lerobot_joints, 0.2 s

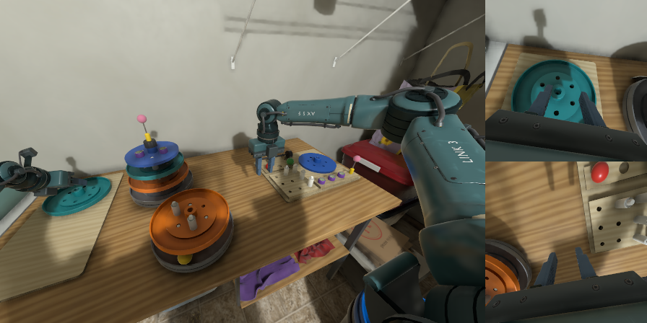R joints 113 44 -118 84 -72 81 34, 524 -280 124, 0 1 -100, 0 -100 -1, 36. L joints 81 35 -81 39 -92 41 -8, 758 372 79, 70 -10 -71, -14 -99 0, 52. Torso joints 273. Base. Camera 112 -33 462, 78 -31 -54, -37 -93 0
{"right_j1.pos": 113.5, "right_j2.pos": 44.4, "right_j3.pos": -118.1, "right_j4.pos": 84.1, "right_j5.pos": -71.7, "right_j6.pos": 80.9, "right_j7.pos": 34.2, "right_grip.pos": 32, "left_j1.pos": 80.8, "left_j2.pos": 35.0, "left_j3.pos": -81.5, "left_j4.pos": 38.6, "left_j5.pos": -91.9, "left_j6.pos": 41.4, "left_j7.pos": -7.5, "left_grip.pos": 47, "t1.pos": 273.1, "forward.pos": 0.0, "left.pos": 0.0, "turn_left.pos": 0.0}

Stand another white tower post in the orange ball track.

{"right_j1.pos": 111.0, "right_j2.pos": 45.8, "right_j3.pos": -118.0, "right_j4.pos": 75.4, "right_j5.pos": -72.4, "right_j6.pos": 81.8, "right_j7.pos": 24.9, "right_grip.pos": 32, "left_j1.pos": 80.8, "left_j2.pos": 34.9, "left_j3.pos": -81.5, "left_j4.pos": 38.5, "left_j5.pos": -91.9, "left_j6.pos": 41.4, "left_j7.pos": -7.5, "left_grip.pos": 47, "t1.pos": 273.0, "forward.pos": 0.0, "left.pos": 0.0, "turn_left.pos": 0.0}
